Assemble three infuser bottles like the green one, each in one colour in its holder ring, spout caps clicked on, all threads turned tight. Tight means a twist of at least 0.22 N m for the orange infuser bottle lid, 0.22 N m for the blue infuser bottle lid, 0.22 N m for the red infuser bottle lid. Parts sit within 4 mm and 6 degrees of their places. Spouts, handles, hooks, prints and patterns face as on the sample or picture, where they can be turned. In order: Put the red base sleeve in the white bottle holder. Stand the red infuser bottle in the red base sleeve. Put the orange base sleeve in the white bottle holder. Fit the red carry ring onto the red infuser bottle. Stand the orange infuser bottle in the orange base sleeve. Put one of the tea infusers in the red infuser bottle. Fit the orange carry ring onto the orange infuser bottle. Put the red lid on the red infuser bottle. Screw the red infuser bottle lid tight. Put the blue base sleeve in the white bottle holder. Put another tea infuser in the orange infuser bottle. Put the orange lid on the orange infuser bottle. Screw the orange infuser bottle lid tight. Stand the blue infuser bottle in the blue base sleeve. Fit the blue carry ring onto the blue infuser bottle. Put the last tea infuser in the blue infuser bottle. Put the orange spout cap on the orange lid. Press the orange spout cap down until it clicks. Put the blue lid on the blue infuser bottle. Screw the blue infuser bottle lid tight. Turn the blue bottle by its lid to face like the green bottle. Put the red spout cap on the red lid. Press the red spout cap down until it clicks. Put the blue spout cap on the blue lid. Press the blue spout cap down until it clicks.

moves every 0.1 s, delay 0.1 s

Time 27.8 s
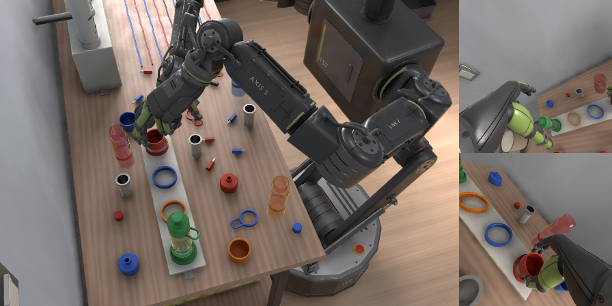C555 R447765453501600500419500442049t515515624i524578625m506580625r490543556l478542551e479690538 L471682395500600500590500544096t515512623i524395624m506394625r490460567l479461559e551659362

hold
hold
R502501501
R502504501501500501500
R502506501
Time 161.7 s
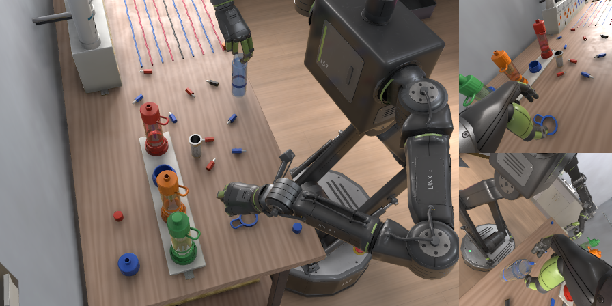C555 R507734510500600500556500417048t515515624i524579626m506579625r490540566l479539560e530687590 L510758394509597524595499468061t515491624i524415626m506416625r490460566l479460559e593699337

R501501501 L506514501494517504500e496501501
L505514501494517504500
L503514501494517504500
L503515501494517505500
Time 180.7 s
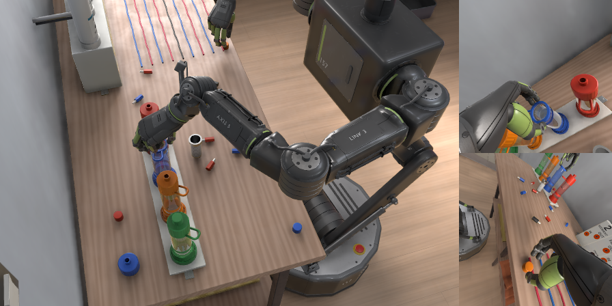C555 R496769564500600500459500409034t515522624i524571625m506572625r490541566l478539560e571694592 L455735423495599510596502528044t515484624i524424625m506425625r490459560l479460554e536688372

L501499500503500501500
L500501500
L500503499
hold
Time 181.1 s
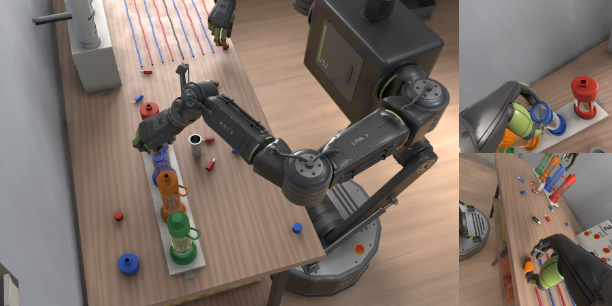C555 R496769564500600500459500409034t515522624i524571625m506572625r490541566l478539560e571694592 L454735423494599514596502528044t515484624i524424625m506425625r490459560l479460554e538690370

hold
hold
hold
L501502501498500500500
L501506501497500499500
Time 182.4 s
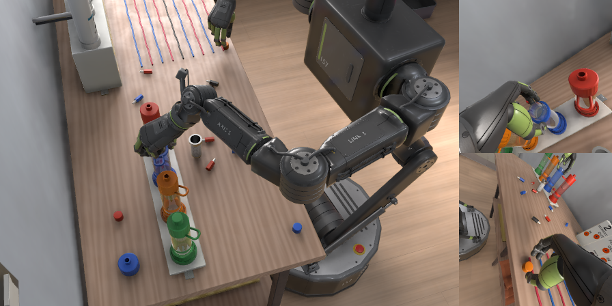C555 R496769564500600500459500409034t515522624i524571625m506572625r490541566l478539560e571695592 L454741423495599510596502528046t515485624i524424625m506425625r490459560l479460554e536691372

L501498499t500506500i500493500m500492500r500500502l500500502
Lt500503500i500496500m500495500r500500504l500500503
Lr500500504
Lr500500503
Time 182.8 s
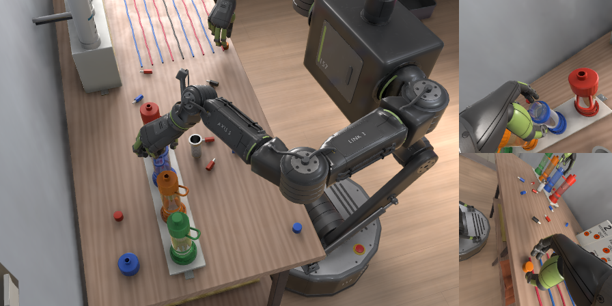C555 R496769564500600500459500409034t515522624i524571625m506572625r490541566l478539560e572695591 L454741423495599510596502528058t515490624i524417625m506417625r490460562l478460556e536691372

L501494500r500500502l500500502
L501485500500501500500r500500502
L503476503499502499500
L509470508498502499500l501501502
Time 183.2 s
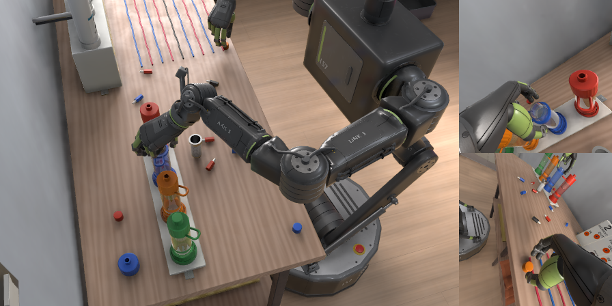C555 R496769564500600500459500409034t515522624i524571625m506572625r490541566l478539560e572695591 L454738423495599510596502527058t515490624i524417625m506416625r490460565l478460558e536690372

L518474518498503499500t500497500i500501500m500501500l501501501
L528486529498504499500t500494500i500503500m500503500r500500498l501501499e497488506
L533502535497505499500t500498500i500501500m500501500r499500500l500501500e495494509
L532516534497505499500t500495500i500503500m500503500r500500499l500500499e493501512
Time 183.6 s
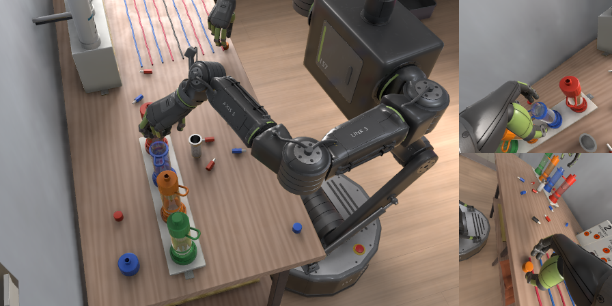C555 R496769564500600500459500409034t515522624i524571625m506572625r490541566l478539560e572695591 L461729431497600507597501523055t515488624i524418625m506417625r490460566l479461559e536684373

L528529529497504498500t500499500i500503500m500503500r500500501l500500501
L521539522498504498500t500496500i500502500r500499500
L514542514498504499500t500501500m500501500r500500501
L508540507498504499500t500501500i500501500m500501500
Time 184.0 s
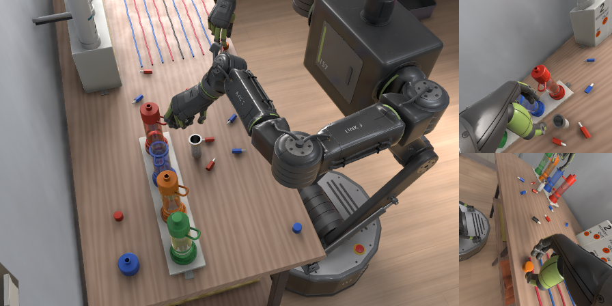C555 R496769564500600500459500409034t515522624i524571625m506572625r490541566l478539560e572696591 L473740445499600503599500516049t515484624i524421625m506421625r490460566l479461559e533688378

L504532503498503500500t500501500
L501523500499502500500e499510504
L501513500
hold
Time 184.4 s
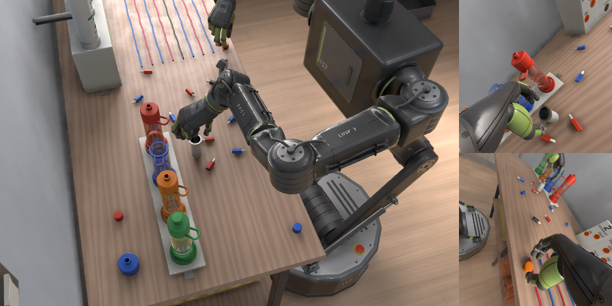C555 R496769564500600500459500409034t515522624i524571625m506572625r490541566l478539560e572695591 L475755447500600500599500511048t515485624i524422625m506422625r490460566l479461560e532695380

L501501499
hold
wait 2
L500502499
L500506499t500499500i500501500m500501500
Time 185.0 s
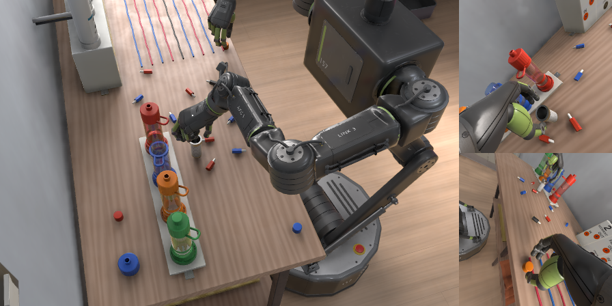C555 R496769564500600500459500409034t515522624i524571625m506572625r490541566l478539560e572695591 L475757447500600500599500511048t515485624i524422625m506422625r490460566l479461560e532696380

L501509499t500495500i500503500m500503500r500500499l500500499
L501508499i500505500m500505500r499500500l500500501
L501506499t500496500i500505500m500505500r499500500l500500501
L500504500t500496500i500505500m500505500l500500501
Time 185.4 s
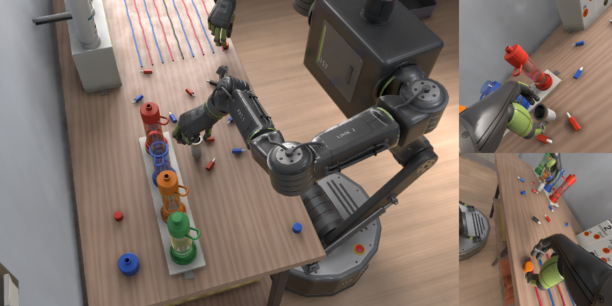C555 R496769564500600500459500409034t515522624i524571625m506572625r490541566l478539560e572695591 L475760447500600500599500511042t515481624i524424625m506424625r490460566l479461559e532698380

Li500505500m500505500
L501500499t500496500i500505500m500505500r501500500
L501500499t500501500i500505500m500505500
L501500499t500499500i500501500m500501500
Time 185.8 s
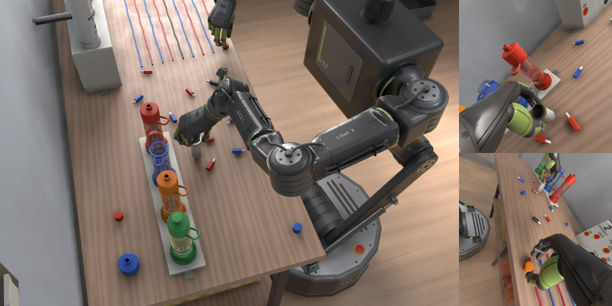C555 R496769564500600500459500409034t515522624i524571625m506572625r490541566l478539560e572695591 L475761447500600500599500511034t515479624i524430626m506430626r490460566l478461560e532699380

Lt500494499i499502499m500502499r500500499l501500499
Lt501488498i499503499m500503498r500500497l501500497
Lt501487498i499505499m500505498
Lr500500497l501500497
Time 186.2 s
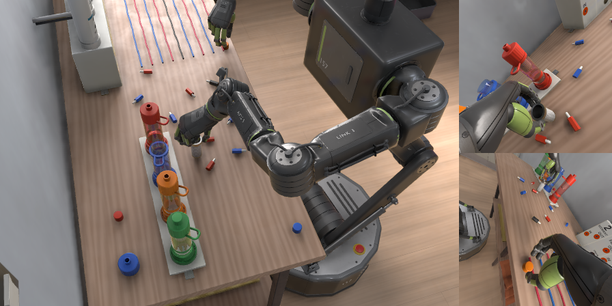C555 R496769564500600500459500409034t515522624i524571625m506572625r490541566l478539560e572695591 L475762447500600500599500511032t515478624i524431625m506431625r490460565l479461559e532699380

L501495499t501488498i499506499m500506499r500500497l501500497
L501487499
L501477495m500506498r500500497l500500498
L502469488r500500497l500500498e503478490
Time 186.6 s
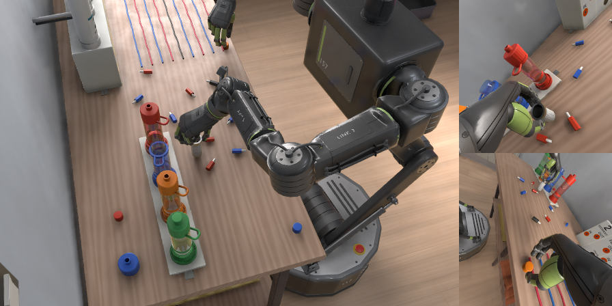C555 R496769564500600500459500409034t515522624i524571625m506572625r490541566l478539560e572695591 L476759447500600500599500511031t515477624i523431626m506431626r491460561l480461555e532698380

L503464481
L502460478r499499498l500499498
L499459475
L496459475
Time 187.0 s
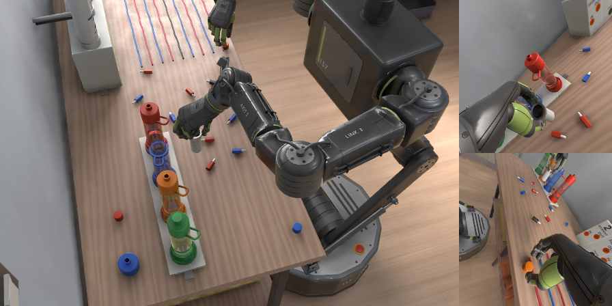C555 R496769564500600500459500409034t515522624i524571625m506572625r490541566l478539560e572695591 L476744440500600500599500511031t515478624i523431626m507431625r491460558l479460553e535688373

L491460475r500499499l500499499
L486460476e507478494
L480463479e503479500
L473467482r500499499l500499499
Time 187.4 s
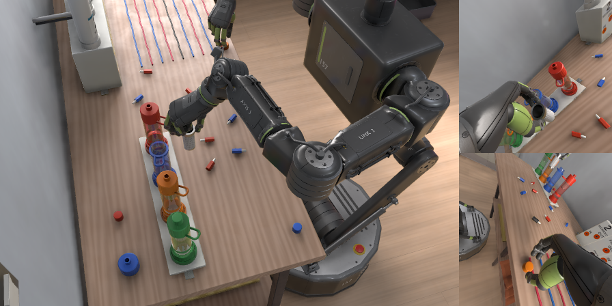C555 R496769564500600500459500409034t515522624i524571625m506572625r490541566l478539560e572695591 L472727429500600500599500511031t515478624i523431626m507431625r490459557l478459552e540679368

L469475488
L468486494
L473496498r500498499
L483504500
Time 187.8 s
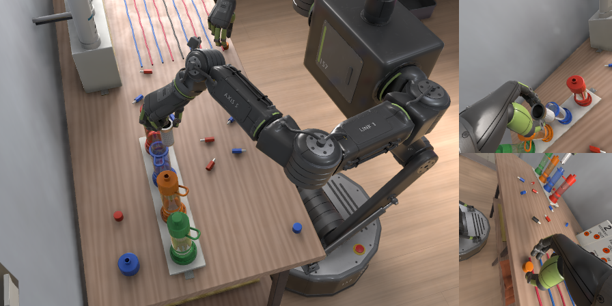C555 R496769564500600500459500409034t515522624i524571625m506572625r490541566l478539560e572695591 L459716424501600500599499511031t515478624i523431626m507431625r490458556l478458551e538675372

L492506500499500501500
hold
hold
hold
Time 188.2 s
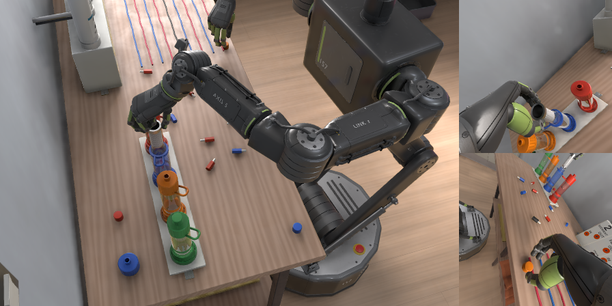C555 R496769564500600500459500409034t515522624i524571625m506572625r490541566l478539560e572695591 L454718424500600499599500511031t515478624i523431626m507431625r490457556l478458551e535677375

hold
L501501500501500500500
L501502499502500501500
L501503499502500501500
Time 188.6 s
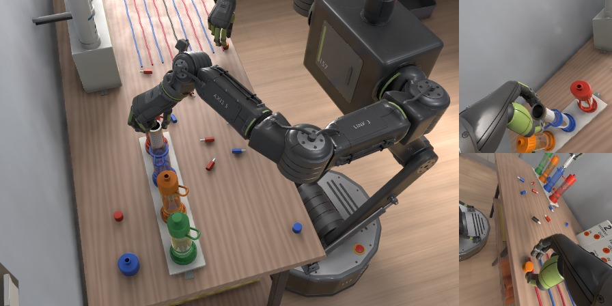C555 R496769564500600500459500409034t515522624i524571625m506572625r490541566l478539560e572695591 L454719424500600500599500511031t515478624i523431626m507431625r490457556l478458551e536677375

L501504499
L501506500
L501508500
L501514499
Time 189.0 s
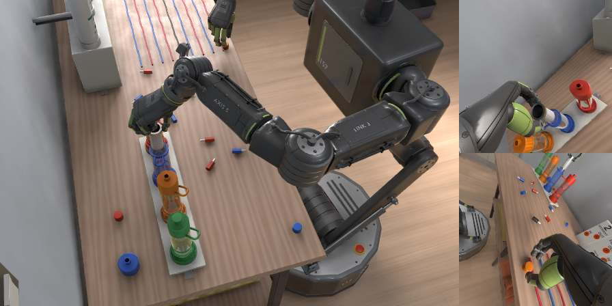C555 R496769564500600500459500409034t515522624i524571625m506572625r490541566l478539560e572695591 L454721424499600501599500511031t515478624i523431626m507431625r490457556l478458551e536679374

L501520499
L501524499t500488497i500506498e499509500
L502524499
L502519499
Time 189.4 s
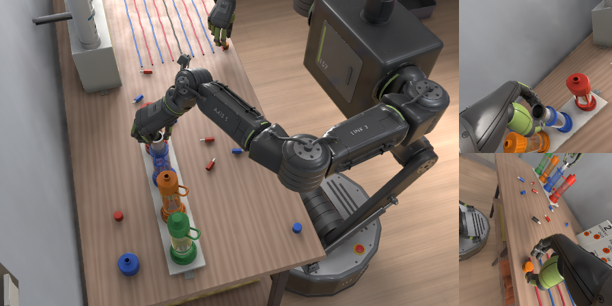C555 R496769564500600500459500409034t515522624i524571625m506572625r490541566l478539560e572695591 L454731424500600501599500511031t515478624i524432625m507431625r490457556l478458551e536683373

L501513499t500491499i499504500m500504499
L500506499t500497500i500501500m500501500
L501502500t500501500i500499500m500499500
Lt501503500i500497500m500497500
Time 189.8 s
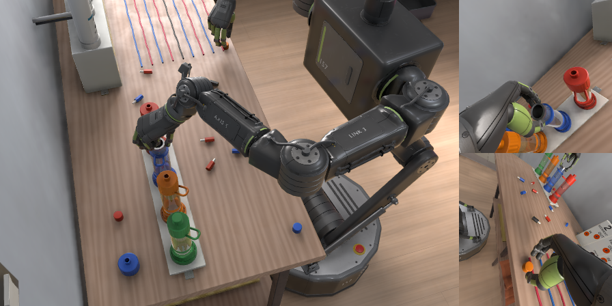C555 R496769564500600500459500409034t515522624i524571625m506572625r490541566l478539560e572695591 L454736424499600501599500511033t514478625i524431626m507431626r490457556l478458551e536686373

Lt501505500i500495500m500495500
L501499499t501507500i499492500m500492500r500502504l500502504
Lt500503500i500494500m500494500l500501503
Lm500497500r500502507l501502506
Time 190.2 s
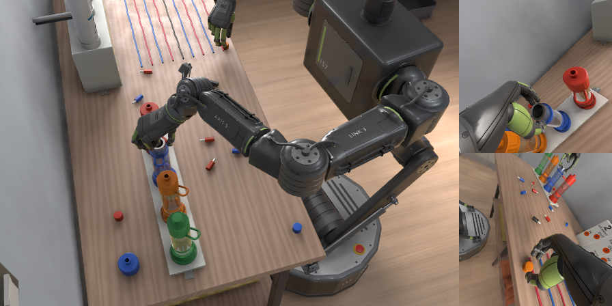C555 R496769564500600500459500409034t515522624i524571625m506572625r490541566l478539560e572695591 L454736424499600501599500511045t515484625i524424625m507424626r490458558l478459553e536686373

Lr500501504l500500503
R501502500 Lr500500504l500500503
R501506500i500501500 Lr500500502l500500502
R501508499t500505499i500499500m500498499r500500499l500500499 Lr500500502
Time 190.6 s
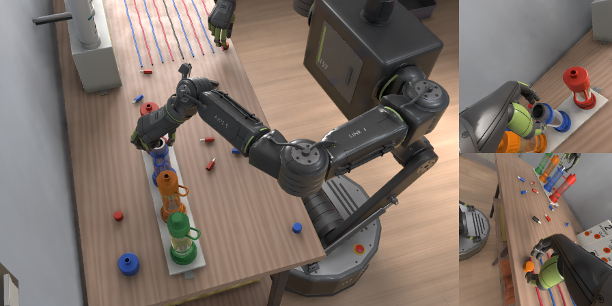C555 R496770564500600500459500409034t515522624i524571625m506572625r490541566l478539560e572695591 L454736424499600501599500511046t515484624i524423625m507422626r490459563l478460557e536686373

R501508499t500505500i500496500m500496500r500499500 Lr500500502
R501506499m500496500 Ll501500501
R501503500t500503501i500496501m500496501l501500500 Lr500501501
R501501500t500503500i500496500m500496500 Ll500501501
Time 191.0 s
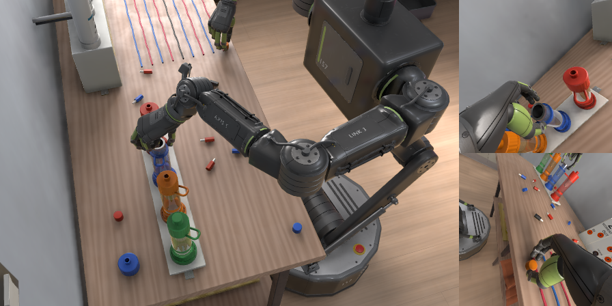C555 R496773564500600500459500409026t515527624i524568625m506568625r490540566l478539559e571697592 L454736424499600501599500511046t515484624i524423625m507422626r490459565l479460559e536686373

R500500499t500504500i500495500m500495500 Ll500501501
Rt500505500i500494500m500495500
Rt500501500i500495500m500495500
R501499500i500499500m500499500
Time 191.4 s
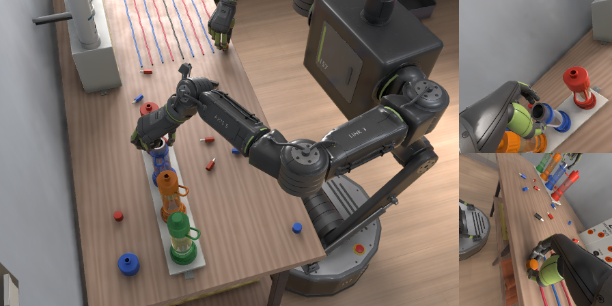C555 R496774564500600500459500409019t515529625i524563626m506564626r490540566l479539559e570697592 L454736424499600501599500511046t515484624i524423625m507422626r490460566l479461560e536686373

Rt500508498i499497499m500497499r500501499
Rt501516495i499495498m500495497r500500497l500500497
Rt502519494i499493497m500492496
Rr500500497
R501500499t501517495i499491498m499491497r500500497l501501498
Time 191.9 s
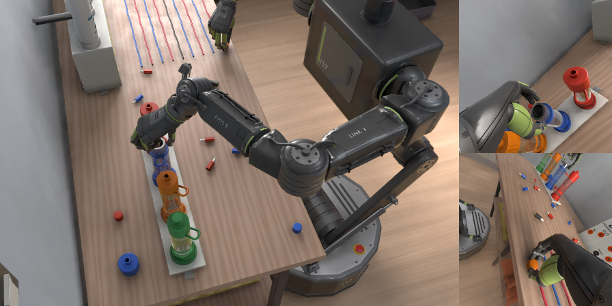C555 R496774564500600500459500409016t515531624i524562625m507563625r490540564l479539557e570697592 L454736424499600501599500511046t515484624i524423625m507422626r490460566l479461560e536686373

Ri499491498r500500497l501501498
Rr500500497l501501498
Ri498492497r500500497l500500498
hold
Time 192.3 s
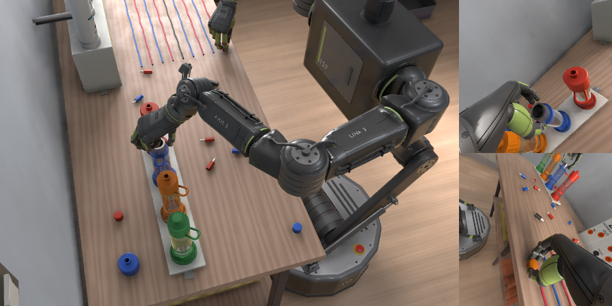C555 R496774564500600500459500409016t515531624i524561626m506562625r490540560l479541554e570697592 L454736424499600501599500511046t515484624i524423625m507422626r490460566l479461560e536686373

R501495499r500501497l500500498 L501495499
R500486497 L501487499
R498480487 L507480499t500507500i500493500m500493500
R496478473r500501499l500501499 L518478498
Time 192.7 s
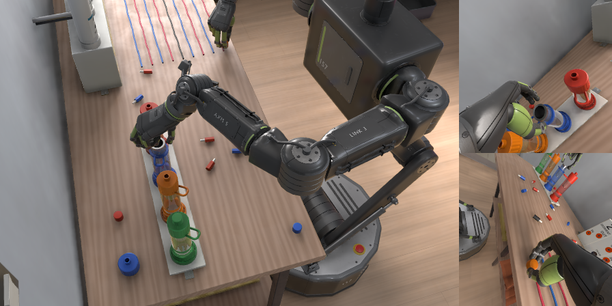C555 R495770563500600500459500409016t515531624i524562625m506563625r490541557l479541552e571696592 L454733424500600501599500511047t515484624i524422625m507422626r490460566l479461560e536685373

R494478462 L530482497
R492479454 L540490497e516489480
R491480450r499501499 L546497497500500499500
R491481450 L548501497
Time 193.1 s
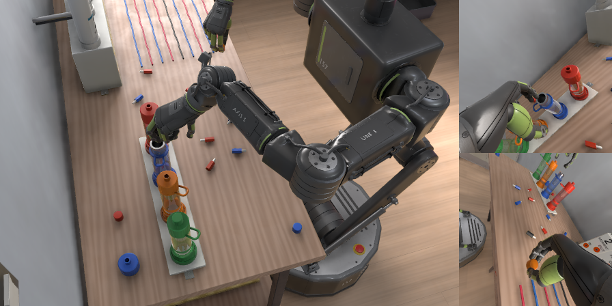C555 R492762546500600500459500409016t515531624i524562625m506563625r490541557l478541551e567691593 L468726423499600501599501511060t515491624i524416625m507416626r490460566l479461560e541680366

R491483450500500500500e468495503 L548502497
R491483449e463499501 L548503497
R490483449e458500499 L545504498
R490483449e454501496 L539505498
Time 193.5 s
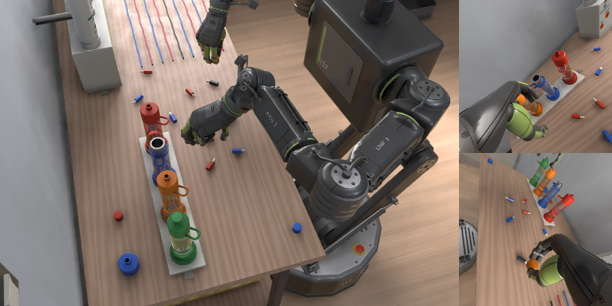C555 R488755524501600501460501409016t515531624i524562625m506563625r490542556l478542551e553689594 L489728422499600501599500511060t515491624i524416625m507415626r490460566l479461560e550680357

R491484449 L531504498
R491484449 L522503498
R491484449 L513501499
R491484449
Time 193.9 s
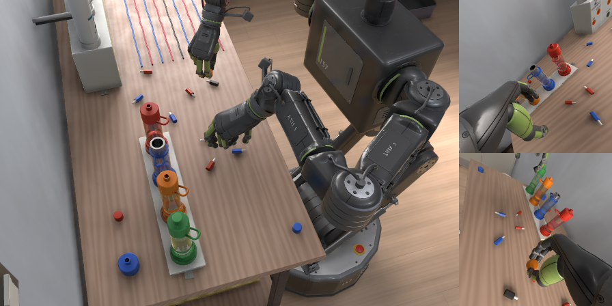C555 R484748502501600501459501409016t515531624i524562625m506563625r490542556l478542551e531689590 L501729422500600501599500511060t515491624i524416625m507415626r490460566l479461560e555680353

R491485449500500500500
R490485449
R491485448e449496461
R492485449e454492457 Le500499500
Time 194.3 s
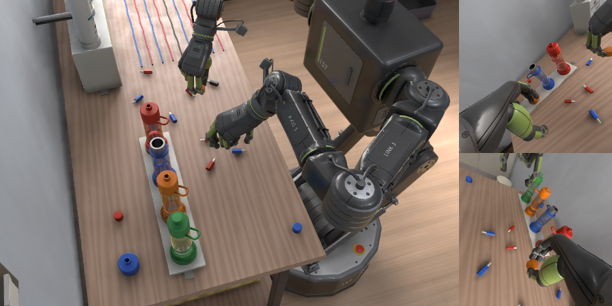C555 R479742480501600501459502409016t515531624i524562625m506563625r490542556l478542551e506690577 L501730422500600501599500511060t515491624i524416625m507415626r490460566l479461560e555680352

R492484449500500500500
R492485449
R491485449
R491486449
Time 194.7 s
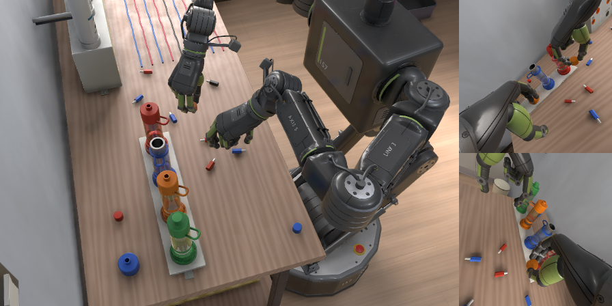C555 R475736457502600502459502409016t515531624i524562625m506563625r490542556l478542551e488686557 L501730422500600501599500511060t515491624i524416625m507415626r490460566l479461560e555680353

R491486449
R491486448e483489449
R491486449
R492487449
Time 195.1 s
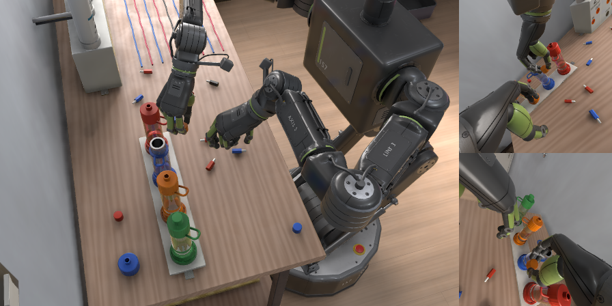C555 R470730434502600501459502409016t515531624i524562625m506563625r490542556l478542551e478683534 L501730422500600501599500511060t515491624i524416625m507415626r490460566l479461560e555680353

R492488449
R491488449
R491490452
R492493459500500500500
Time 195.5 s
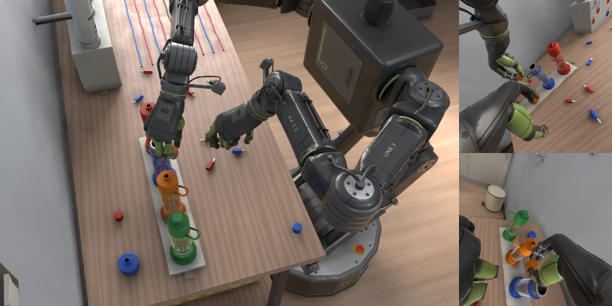C555 R466725411503600502460502409016t515531624i524562625m506563625r490542556l478542551e476680512 L501730422500600501599500511060t515491624i524416625m507415626r490460566l479461560e555680353

R494497469
R496500479e505498477
R498501489e503498488
R500500497e501500496
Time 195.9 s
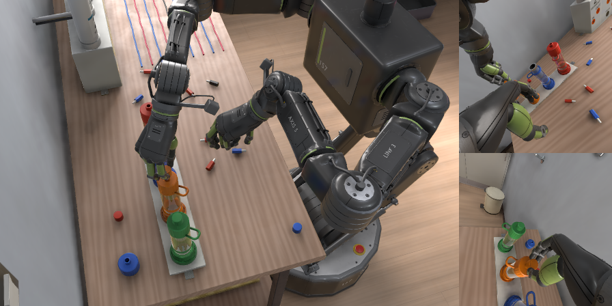C555 R464725399503600502460503409016t515531624i524562625m506563625r490542556l478542551e478680496 L501730421500600501599500511060t515491624i524416625m507415626r490460566l479461560e555680353

Re500501500
hold
hold
hold
hold
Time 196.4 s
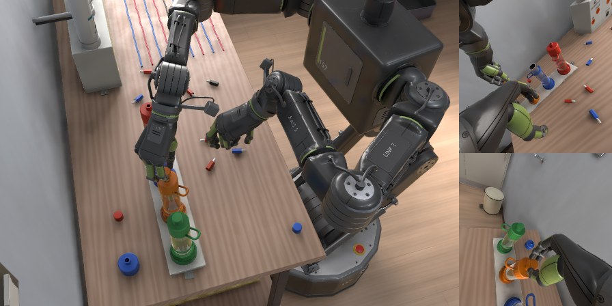C555 R464725398503600502460503409016t515531624i524562625m506563625r490542556l478542551e478679495 L501730422500600501599500511060t515491624i524416625m507415626r490460566l479461560e555680353

R500499502 L501499501
Rt500517495m500491496r500501499
hold
hold
R502500501500500502500
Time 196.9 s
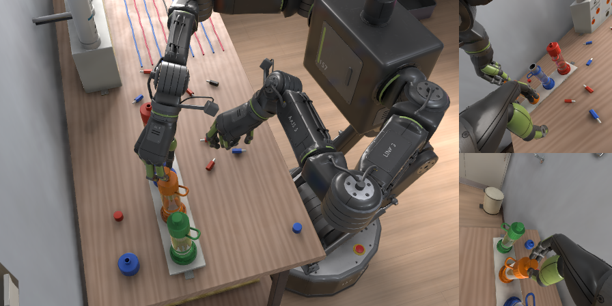C555 R463725398503600502460503409016t515531624i524561625m506563625r490543556l478542551e478679495 L501730422500600501599500511060t515491624i524416625m507415626r490460566l479461560e555680353

R502502501 L501499501
R501503501
R501505501500500501500
R501506501
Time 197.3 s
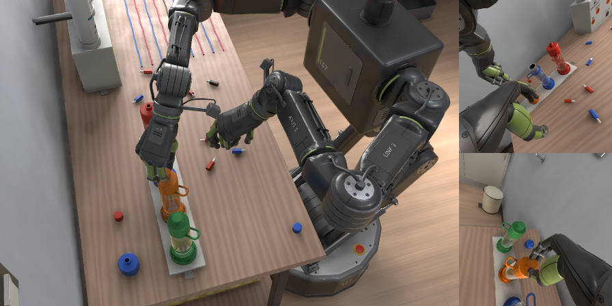C555 R464727398501600502459502409016t514531624i524561625m506563625r490543556l478542551e478680496 L502730422500600501599500511060t515491624i524416625m507415626r490460566l479461560e555680353

R501506501t501513496i499494498m500493497
R501504501t500504499i500498499m500498499
Rt500499500i500501500m500501500
R501500501t500497500i500503500m500503500
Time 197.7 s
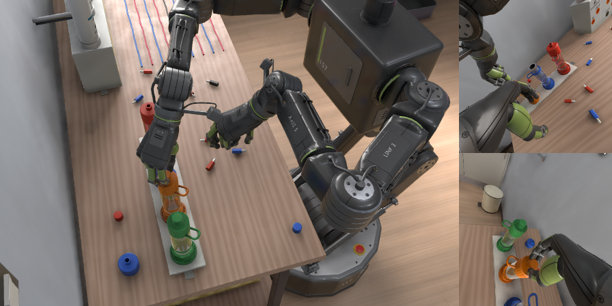C555 R464729398500600502459502409017t514530624i524562625m506563625r490543556l478542551e478681496 L502730422500600501599500511060t515491624i524416625m507415626r490460566l479461560e555680353

Rt500495500i500505500m500505500
Rt500493500i500508500m500507500r500499504l500499502
Rt501495500i500506500m500505500r500499503l501498505
Rt501498500r500498507l500499504
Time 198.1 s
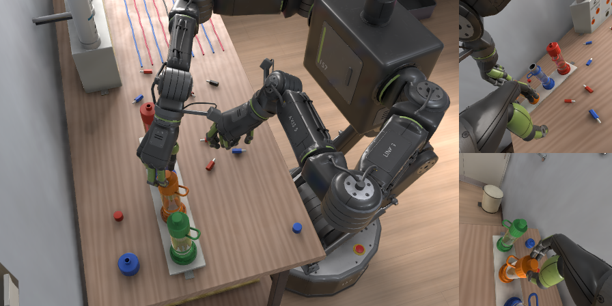C555 R464729398500600502459502409030t514524624i524568625m506569625r490542558l478541552e478681496 L502730422500600501599500511060t515491624i524416625m507415626r490460566l479461560e555680353

R501498501r500499504
R501491500l500500502
R500485498r500500502
R496487493r500500502 L501499501
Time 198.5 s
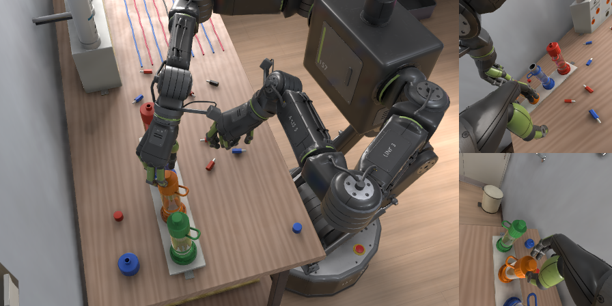C555 R464727398500600502460502409032t515523624i524570625m506571625r490541562l478540556e478681496 L501730422500600501599500511060t515491624i524416625m507415626r490460566l479461560e555680353

R492492488499500500500r500500502l500500502
R492498488499500499500r500500502
R494504491r500500502
R497508495499500500500l501500501
